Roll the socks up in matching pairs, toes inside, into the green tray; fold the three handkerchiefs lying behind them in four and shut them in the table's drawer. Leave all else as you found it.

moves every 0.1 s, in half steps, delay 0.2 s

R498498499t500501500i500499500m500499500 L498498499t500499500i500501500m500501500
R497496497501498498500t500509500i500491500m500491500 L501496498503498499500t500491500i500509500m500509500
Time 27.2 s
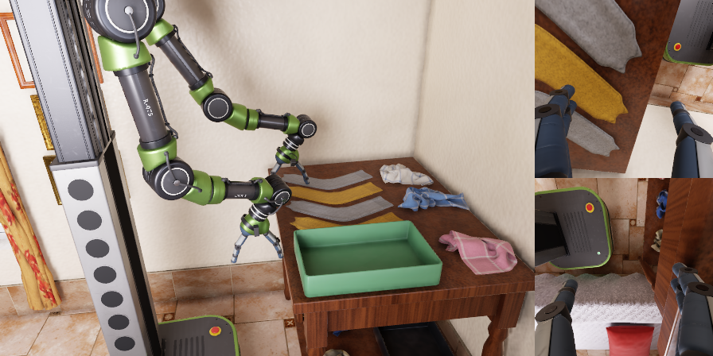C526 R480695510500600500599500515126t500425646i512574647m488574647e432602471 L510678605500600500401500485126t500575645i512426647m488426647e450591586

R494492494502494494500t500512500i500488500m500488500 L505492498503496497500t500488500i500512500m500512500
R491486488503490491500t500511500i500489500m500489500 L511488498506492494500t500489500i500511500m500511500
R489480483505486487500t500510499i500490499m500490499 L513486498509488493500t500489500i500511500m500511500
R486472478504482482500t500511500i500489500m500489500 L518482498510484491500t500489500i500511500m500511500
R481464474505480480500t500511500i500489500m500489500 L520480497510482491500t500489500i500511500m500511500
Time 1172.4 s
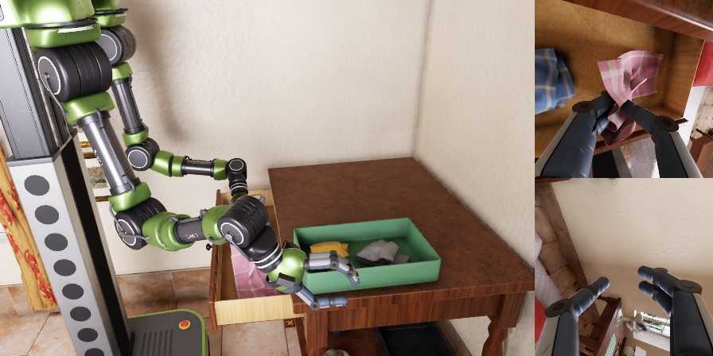C526 R528633399594532486533406507040t500471645i512528647m488528646e416626456 L471696541512592463503462407000t500501643i512496647m488496648e380632585

L497514534
L498510528
L497506518
hold
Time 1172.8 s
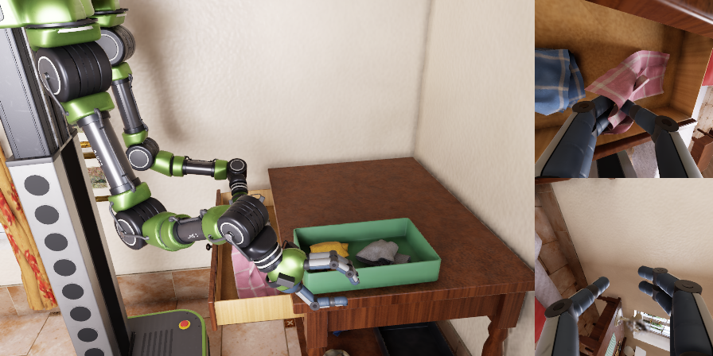C526 R528633399594532486533406507040t500471645i512528647m488528646e416626456 L470699546512592463503462407000t500501643i512496647m488496648e380632585

hold
hold
hold
hold
hold
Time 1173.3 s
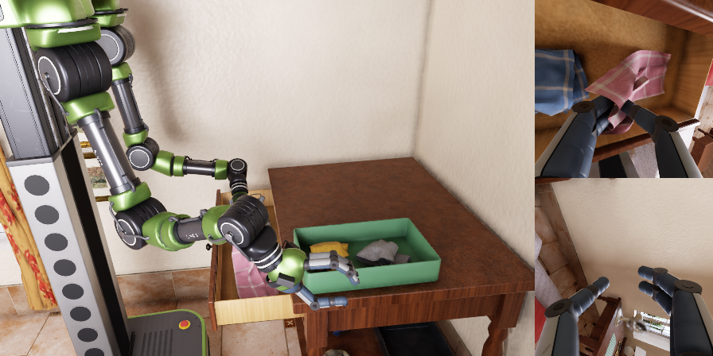C526 R528633399594532486533406507040t500471645i512528647m488528646e416626456 L470699548512592463503462407000t500501643i512496647m488496648e380632585

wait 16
L497490495500500498500
L498478490501502494500
L497466481501504492500
L497456477504504488500
L496448471504506486500
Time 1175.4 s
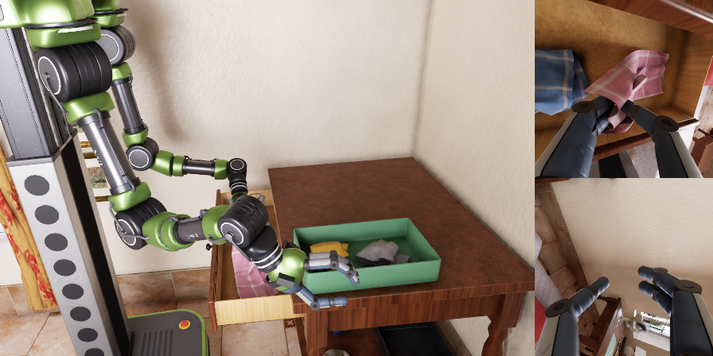C526 R528633399594532486533406507040t500471645i512528647m488528646e416626456 L470698547513592463502463407000t500501643i512496647m488496648e379632585

L496440469504506484500
L497434467504508484500
L497426465505510482500
L496422469505510481500
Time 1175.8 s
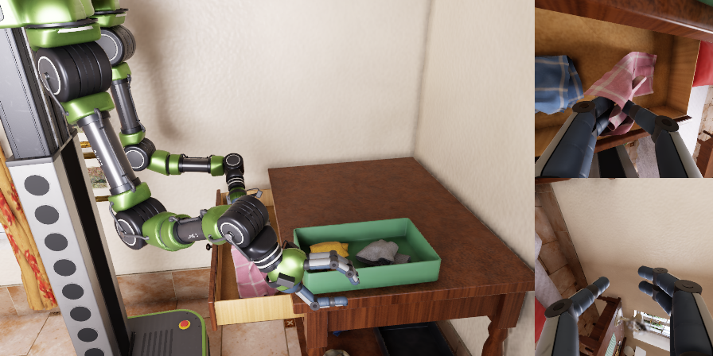C526 R528633399594532486533406507040t500471645i512528647m488528646e416626456 L470691543518592465497465407000t500501643i512497647m488496648e376632585

L493420477505510479500
L496420485506512475500
R497498504t500496500i500504500m500504500 L497422493508514471500
R500500514502498500500t500495500i500505500m500505500 L498426498509514469500
